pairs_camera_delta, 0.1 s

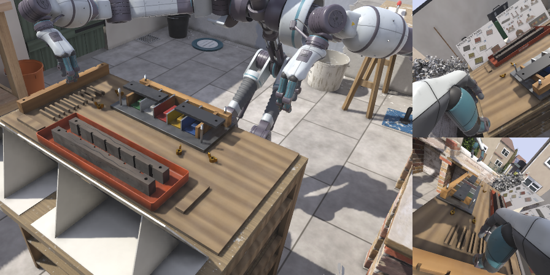R -515 -233 1352, -5 81 58, 70 44 -56, 43, tips 21 26 153, 30 90 155, 6 90 154. L 253 -113 1107, -5 80 60, 58 -47 67, 49, tips 21 -23 153, 30 -93 154, 6 -92 155. Base. Camera 1571, 4 -80 -60

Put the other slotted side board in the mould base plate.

R: position x=-20 y=-20 z=+33 rotation rx=+0.7 ry=-6.3 rz=-5.0 thumb thumb_x=+0 thumb_y=+0 thumb_z=+0 index index_x=+0 index_y=+0 index_z=+0 middle middle_x=+0 middle_y=+0 middle_z=+0 | L: position x=+0 y=+0 z=+0 grip=+1 thumb thumb_x=+0 thumb_y=+0 thumb_z=+0 index index_x=+1 index_y=-1 index_z=+0
